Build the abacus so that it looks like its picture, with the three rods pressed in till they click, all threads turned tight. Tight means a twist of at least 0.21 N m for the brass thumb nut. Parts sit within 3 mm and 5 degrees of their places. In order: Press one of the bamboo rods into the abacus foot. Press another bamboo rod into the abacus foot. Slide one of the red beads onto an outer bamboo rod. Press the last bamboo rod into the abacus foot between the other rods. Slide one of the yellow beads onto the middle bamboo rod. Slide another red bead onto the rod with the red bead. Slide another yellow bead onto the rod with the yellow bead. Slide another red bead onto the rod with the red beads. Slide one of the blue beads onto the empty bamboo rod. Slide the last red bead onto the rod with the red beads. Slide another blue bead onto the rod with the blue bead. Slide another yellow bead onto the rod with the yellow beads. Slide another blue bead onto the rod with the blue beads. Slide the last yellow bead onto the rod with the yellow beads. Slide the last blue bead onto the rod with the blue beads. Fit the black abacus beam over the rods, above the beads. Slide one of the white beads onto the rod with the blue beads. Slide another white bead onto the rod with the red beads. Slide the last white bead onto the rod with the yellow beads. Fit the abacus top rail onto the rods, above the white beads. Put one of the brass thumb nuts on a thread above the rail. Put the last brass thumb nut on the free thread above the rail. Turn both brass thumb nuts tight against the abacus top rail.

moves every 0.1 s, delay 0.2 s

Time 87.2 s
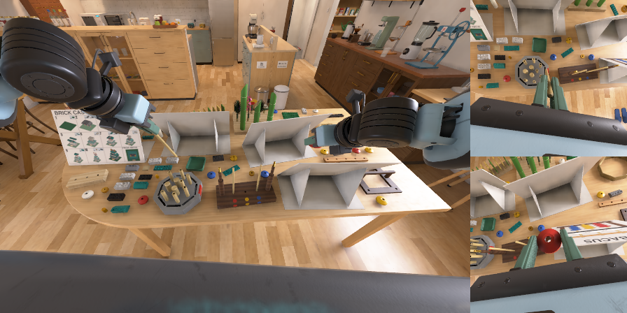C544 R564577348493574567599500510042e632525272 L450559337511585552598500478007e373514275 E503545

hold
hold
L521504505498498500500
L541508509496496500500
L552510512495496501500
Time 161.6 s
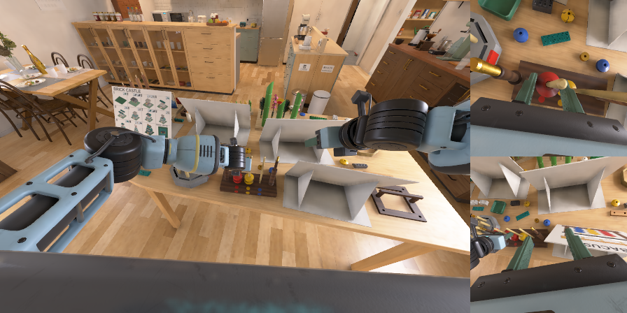C544 R566577346494574567600500509059e634528270 L507638371507584554599500487042e438559314 E503545

L500500500
hold
hold
hold
hold
hold
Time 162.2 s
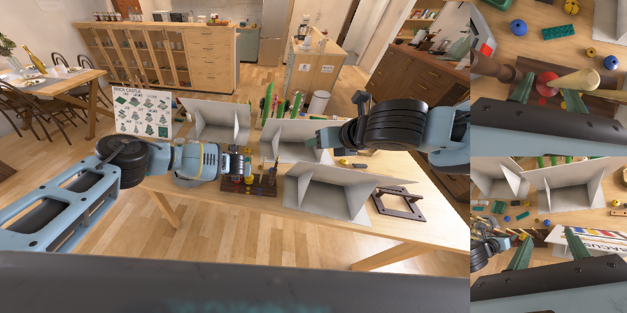C544 R566577346494574567600500509059e634528270 L506644371507584554599500487052e439563313 E503545

hold
L499500501
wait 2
L499481488
L496463477
L490455476501501500500
L482459479501501500507
L473460486502500500500
L466461491502501500500
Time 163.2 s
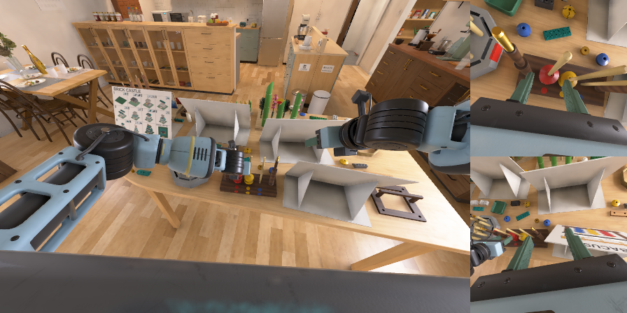C544 R566576346494574567600500509059e634528270 L504632363508584554599500486052e432555314 E503545

L462462493503501500500e457472490
L461462494503501499500e457473486
L462463493503501499500
L462462493503501500500
L462463493503501500500
